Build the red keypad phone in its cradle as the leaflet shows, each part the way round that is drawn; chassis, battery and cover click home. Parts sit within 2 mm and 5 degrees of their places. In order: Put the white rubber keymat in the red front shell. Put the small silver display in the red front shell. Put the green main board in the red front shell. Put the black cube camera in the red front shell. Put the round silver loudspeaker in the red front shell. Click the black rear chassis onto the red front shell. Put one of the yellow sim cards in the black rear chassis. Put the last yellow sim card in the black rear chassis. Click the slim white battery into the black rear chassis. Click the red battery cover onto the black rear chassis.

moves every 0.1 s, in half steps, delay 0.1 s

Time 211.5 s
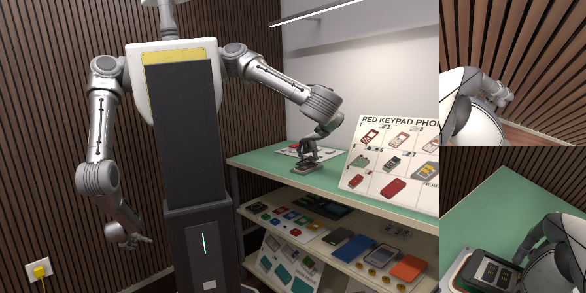C514 R591610560488599494448499586024t515522622i517576624m507549568r489546561e577534470 L392678533557566549581464454104t509510633i525388635m506387635r489387631e401567448

R498514502
hold
hold
hold
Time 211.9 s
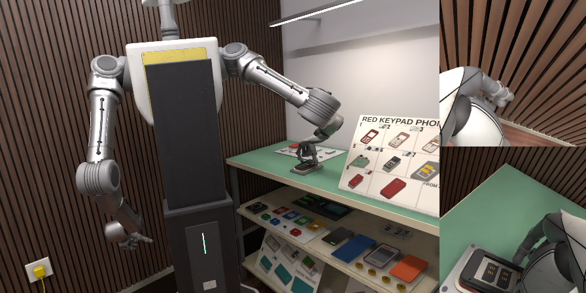C514 R590612560487599494448499585024t515522622i517576624m507549568r489546561e575536470 L392678533557566549581464454104t509510633i525388635m506387635r489387631e401567448

R500500502498500502500
R504502502496502506500
R504504504495502508500
R504506504496502506500
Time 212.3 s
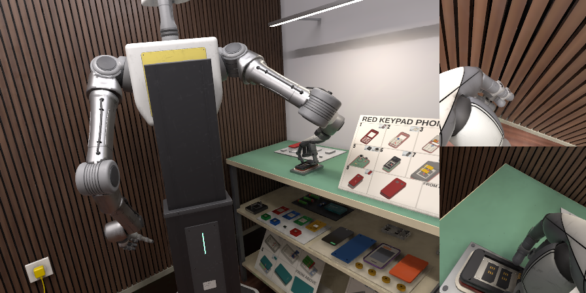C514 R591613560484598492449499586024t515522622i517576624m507549568r489546561e576536471 L392678533557566549581464454104t509510633i525388635m506387635r489387631e401567448

hold
hold
hold
hold
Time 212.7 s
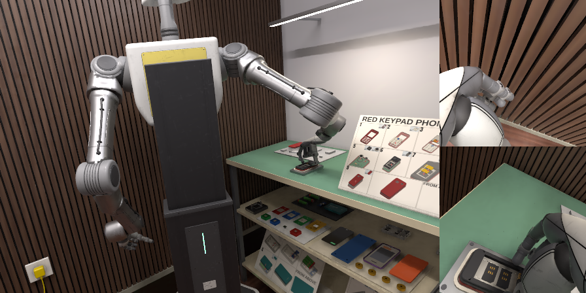C514 R591613560483598491449499586024t515522622i517576624m507549568r489546561e577536472 L392678533557566549581464454104t509510633i525388635m506387635r489387631e401567448

R498500502500500502500
R498502502
R498504502
R498504502
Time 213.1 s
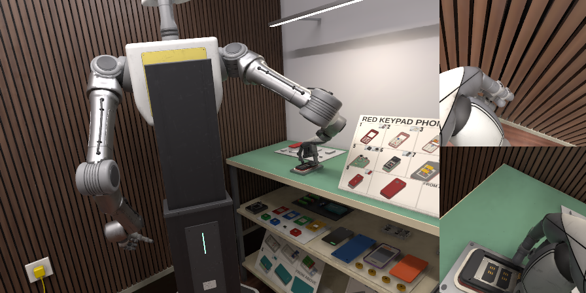C514 R591614560482598491449499586024t515522622i517576624m507549568r489546561e577537473 L392678533557566549581464454104t509510633i525388635m506387635r489387631e401567448

R498504502
R498506502
hold
Rt503511498r500501499
Rt503511498
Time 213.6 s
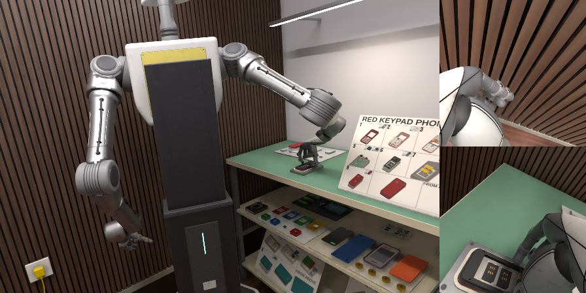C514 R591614560482598491449499586025t515522622i518576624m507549568r489546561e577537473 L392678533557566549581464454104t509510633i525388635m506387635r489387631e401567448

Rt503511498i501489497
Rt503508499i501492498
Rt501503500i500497500
Rt500499500i500501500
hold
Rt500498500i500502500
